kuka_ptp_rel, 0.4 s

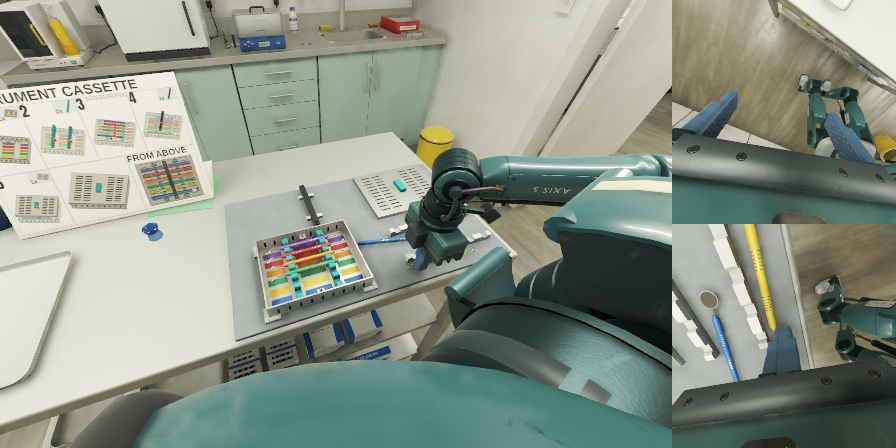R joints 105 102 -121 139 -104 82 -33, 251 -364 33, 0 0 -100, -95 31 0, 0. L joints 22 125 0 113 130 -98 18, 288 404 329, 0 0 -100, 0 -100 0, 110. Torso joints 436. Base. Head -35 46. Camera 95 -47 465, 57 -40 -72, -58 -81 0

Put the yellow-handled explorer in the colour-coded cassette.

R: PTP_REL {A1 1.85, A2 0.74, A3 4.70, A4 0.81, A5 4.53, A6 4.82, A7 -0.63}
R: GRIP(29.0)
